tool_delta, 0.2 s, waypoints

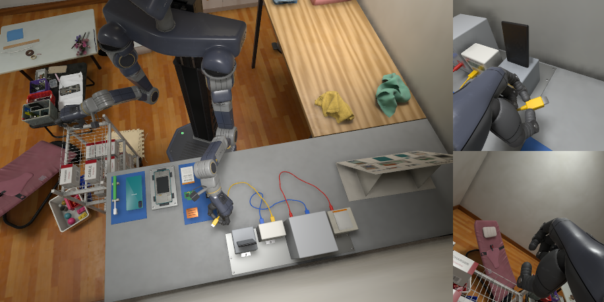R -709 970 562, -49 87 -11, -85 -50 -18, 11, tips 17 28 106, 17 66 108, 6 43 74, -10 40 66, -22 39 60. L -52 1040 166, -25 88 -41, -85 0 53, 5, tips 18 -32 107, 19 -60 109, 7 -45 62, -10 -43 56, -22 -42 51. Base. Camera 1157, -1 91 41, 100 1 0

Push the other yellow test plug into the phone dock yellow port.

R500500500501500501501t500500500i500500500m500500500r500500500l500500500 L467499478503501493495t501485492i503517489m500500500r500499499l501501501 B500500500
